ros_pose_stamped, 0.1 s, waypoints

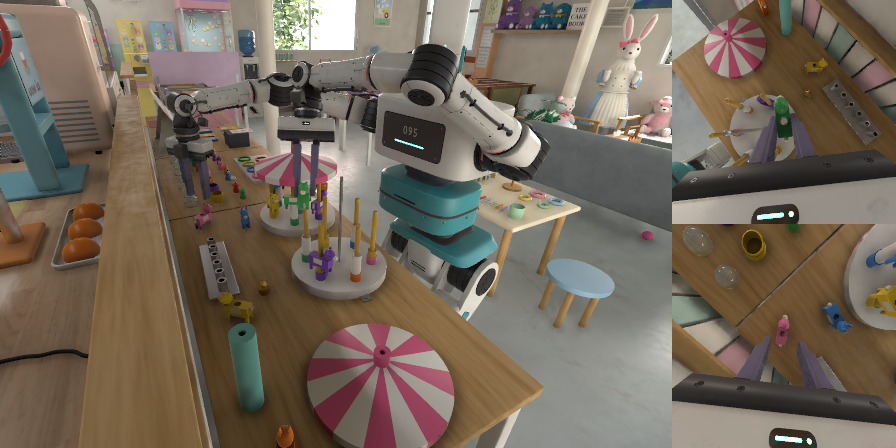R 585 -423 117, -1 0 -100, -53 85 0, 49. L 436 -47 224, 26 32 -91, 78 -62 0, 24. Base. Camera 826 596 549, -53 -70 -48, -81 59 2
right_pose: {position: {x: 0.5850, y: -0.4229, z: 0.1168}, orientation: {x: 0.278, y: -0.961, z: -0.001, w: 0.003}}
right_gripper: {position: 0.0493}
left_pose: {position: {x: 0.4359, y: -0.0469, z: 0.2238}, orientation: {x: -0.881, y: -0.424, z: -0.190, w: 0.091}}
left_gripper: {position: 0.0243}
base: {forward: 0.0000, left: 0.0000, turn_left: 0.000}

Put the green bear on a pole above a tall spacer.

right_pose: {position: {x: 0.5875, y: -0.4290, z: 0.1063}, orientation: {x: 0.274, y: -0.962, z: 0.001, w: -0.001}}
left_pose: {position: {x: 0.4340, y: -0.0495, z: 0.2152}, orientation: {x: -0.880, y: -0.426, z: -0.189, w: 0.091}}
left_gripper: {position: 0.0000}
base: {forward: -0.0004, left: 0.0001, turn_left: 0.000}
